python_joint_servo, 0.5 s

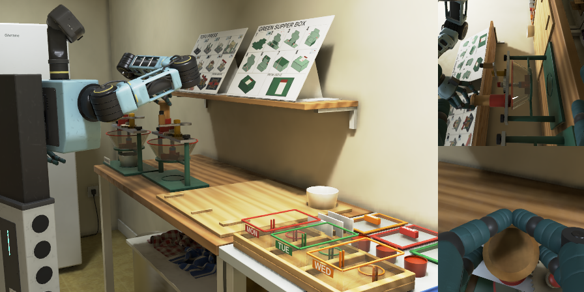R joints 111 26 -85 118 -119 98 3, 494 -36 327, 78 -5 -62, -7 -100 -1, 0, tips 19 -5 130, 19 8 130, -19 32 131, -19 -32 131. L joints 71 130 -127 131 -12 76 40, 164 236 155, 21 -98 3, 3 -3 -100, 112, tips 19 66 131, 19 -66 131, -19 -66 131, -19 66 131. Torso joints 714. Base. Camera -824 -1454 448, 75 65 -16, 65 -76 -1
right.servo_j([1.929, 0.449, -1.487, 2.055, -2.081, 1.706, 0.045])
right.gripper.move(0.000)
right.move_thumb(0.019, -0.005, 0.130)
right.move_index(0.019, 0.008, 0.130)
right.move_middle(-0.019, 0.032, 0.131)
right.move_ring(-0.019, -0.032, 0.131)
left.servo_j([1.235, 2.263, -2.224, 2.285, -0.218, 1.330, 0.692])
left.gripper.move(0.112)
left.move_thumb(0.019, 0.066, 0.131)
left.move_index(0.019, -0.066, 0.131)
left.move_middle(-0.019, -0.066, 0.131)
left.move_ring(-0.019, 0.066, 0.131)
torso.move(0.714)
base.move(0.000, 0.000, 0.000)

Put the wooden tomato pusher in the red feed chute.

right.servo_j([1.886, 0.454, -1.536, 2.094, -2.141, 1.687, 0.094])
right.move_thumb(0.019, -0.003, 0.130)
right.move_index(0.019, 0.005, 0.129)
right.move_middle(-0.019, 0.026, 0.130)
right.move_ring(-0.019, -0.026, 0.130)
left.servo_j([1.235, 2.263, -2.223, 2.285, -0.218, 1.330, 0.693])
base.move(0.000, 0.000, 0.001)
